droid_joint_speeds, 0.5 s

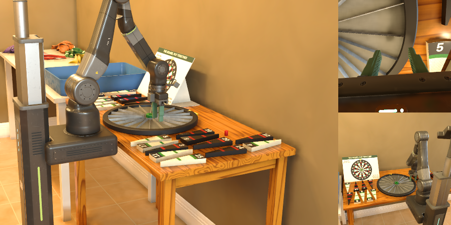R joints -3 29 116 1 35 2, 392 -45 77, 0 1 -100, 0 -100 -1, 52. Torso joints 446. Base. Camera -553 -1919 700, 45 85 -28, 88 -47 2

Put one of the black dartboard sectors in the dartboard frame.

[0.73, 0.02, -0.04, 0.00, 0.02, -0.72, 0.53, 0.000, 0.000, 0.000, 0.000]
